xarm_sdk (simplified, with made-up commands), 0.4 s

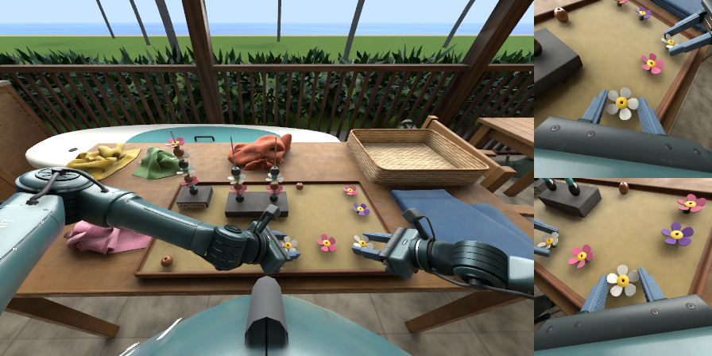R 361 -263 29, 55 48 -68, 65 -76 -1, 52. L 354 -58 30, 37 -63 -68, -86 -50 0, 51. Base. Head 0 41. Camera 113 0 483, 75 0 -66, 0 -100 0
right.set_servo_cartesian([360.6, -263.5, 28.7, -179.6, -47.2, 40.4])
right.set_gripper_position(400)
left.set_servo_cartesian([354.2, -58.1, 29.7, 179.8, -47.1, -59.6])
left.set_gripper_position(397)
base.move(0.0, 0.0, 0.0)
head.move(-0.1, 41.3)

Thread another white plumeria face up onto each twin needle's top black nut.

right.set_servo_cartesian([362.5, -260.1, 43.5, -179.6, -47.1, 40.4])
right.set_gripper_position(383)
left.set_servo_cartesian([355.1, -57.2, 43.6, 179.8, -47.0, -59.6])
left.set_gripper_position(382)
